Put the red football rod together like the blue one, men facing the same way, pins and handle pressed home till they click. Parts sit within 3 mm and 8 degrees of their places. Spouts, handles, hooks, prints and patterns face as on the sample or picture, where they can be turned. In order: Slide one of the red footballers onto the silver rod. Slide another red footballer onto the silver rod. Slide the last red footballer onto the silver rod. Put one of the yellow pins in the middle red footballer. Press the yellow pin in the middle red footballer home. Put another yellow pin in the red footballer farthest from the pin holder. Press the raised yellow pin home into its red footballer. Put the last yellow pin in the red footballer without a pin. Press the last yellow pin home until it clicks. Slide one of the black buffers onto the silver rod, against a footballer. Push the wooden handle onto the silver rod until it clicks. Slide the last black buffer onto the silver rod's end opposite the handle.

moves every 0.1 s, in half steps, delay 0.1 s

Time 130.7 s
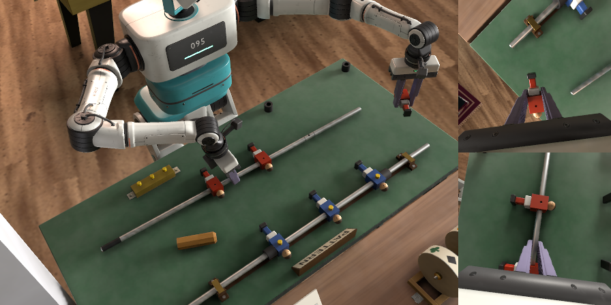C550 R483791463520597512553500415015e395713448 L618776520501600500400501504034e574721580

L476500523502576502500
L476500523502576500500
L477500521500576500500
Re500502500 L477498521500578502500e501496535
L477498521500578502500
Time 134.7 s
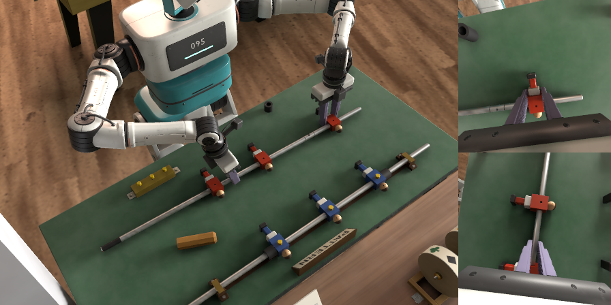C550 R483791463520597512553500415015e395713448 L559792517500600500585500553034e575728592

L422498452e494506432
L439498463
L457500474
L478500487
hold
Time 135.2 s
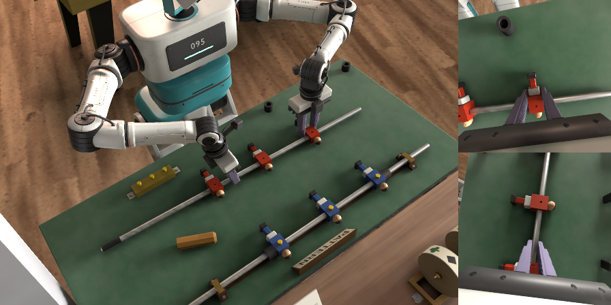C550 R483791463520597512553500415015e395713448 L542792507500600500585500553034e573729575

hold
L500498500
hold
L495498495
R500500500500500500515 L489500492
L491500495
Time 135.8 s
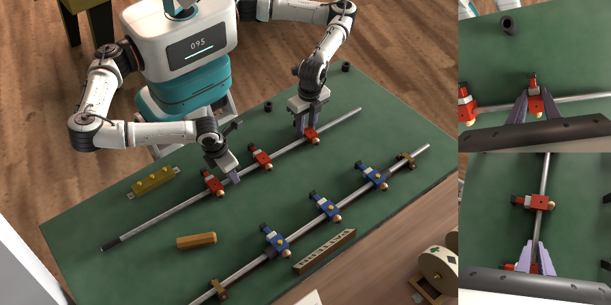C550 R483791463520597512553500415015e395713448 L541792506500600500585500553034e573729574

L496498497498500500500
L500498500
L500500500500500500515
hold
hold
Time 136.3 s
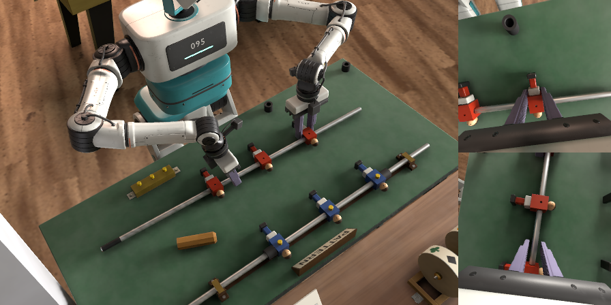C550 R483791463520597512553500415030e395713448 L540792506500600500585500553034e573729573

hold
R500496500 L500496500
R500482500 L500480500
R500466500 L500464500
R500462502 L500460500
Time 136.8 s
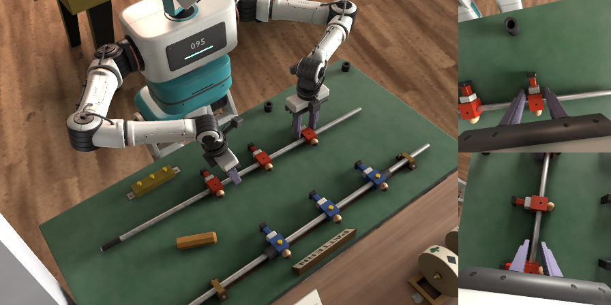C550 R483788463520597512553500415030e395712448 L540789506500600500585500553049e573728573

R500464502 L500462500
R500456500 L500452500
R492450501500500500503 L508442503500500500460
R457462504497496504500 L551456513500500500460
R418480510495490509500 L591480526500500500460e510490554
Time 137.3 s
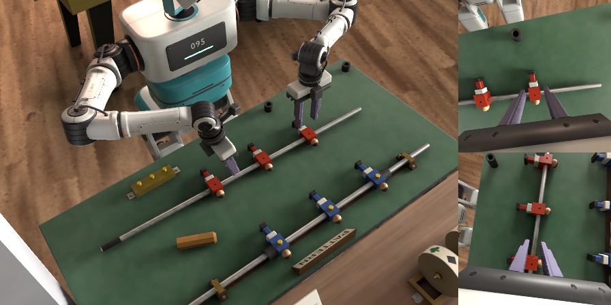C550 R481776464520597512553500415030e393708449 L542775506500600499585500553049e573723573

R395494513492488513500 L587492525500500500460e509494552
R385500513492488513500 L562496517e504494531
R383502513492488513500 L531500509e502496516
R383504513492488515500 L508500501e500500500
R387506514492488515500
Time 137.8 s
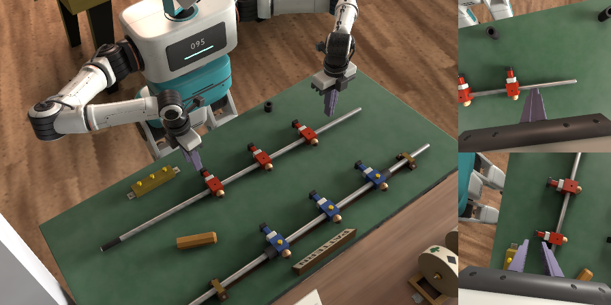C550 R451774467509599506562499422033e373706453 L559774511500600499585501553000e575721583

R395508513492488513500 L500500500
R422516509495492509500
R455522505497496506500
R480516501497498504500
hold
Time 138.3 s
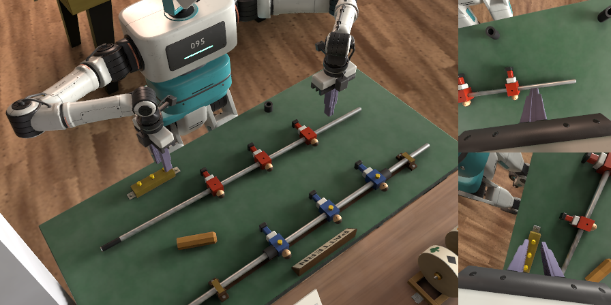C550 R430778470501600500568499426033e355711461 L559774511500600499585500553000e575722583

hold
hold
R500514502
R500526502
R500528500
